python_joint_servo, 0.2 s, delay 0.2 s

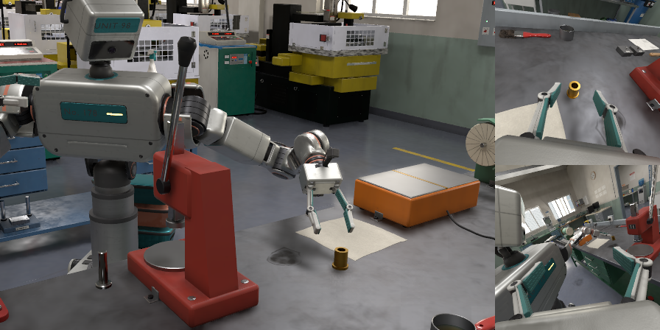R joints 61 24 -13 121 -86 93 -34, 377 -61 1235, -30 95 -10, 94 28 -19, 144. L joints 143 134 -111 120 -137 72 -12, 418 741 949, 78 29 -56, 35 -94 1, 76. Torso joints 220. Camera 1763 728 1493, -95 -15 -28, -16 99 3
right.servo_j([1.072, 0.414, -0.219, 2.111, -1.497, 1.616, -0.586])
right.gripper.move(0.144)
left.servo_j([2.498, 2.345, -1.941, 2.101, -2.400, 1.249, -0.207])
left.gripper.move(0.076)
torso.move(0.220)

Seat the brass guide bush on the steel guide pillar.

left.servo_j([2.478, 2.315, -2.012, 2.048, -2.406, 1.136, -0.148])
